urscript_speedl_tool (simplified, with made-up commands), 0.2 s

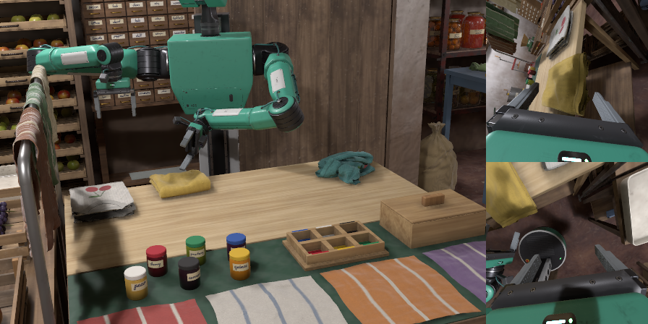R -460 464 1950, 0 100 1, -99 0 -10, 110. L -234 620 1926, -34 40 -85, -13 88 46, 110. Base. Camera 1462, -1 32 95, 100 4 0

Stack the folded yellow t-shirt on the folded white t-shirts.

right: speedl(in_tool([0.000, 0.000, 0.000, 0.00, 0.00, 0.00]), a=5)
right: rq_move(0)
left: speedl(in_tool([-0.017, 0.071, 0.023, 0.20, 0.01, 0.12]), a=5)
left: rq_move(0)
set_base([0.000, 0.000, 0.00])
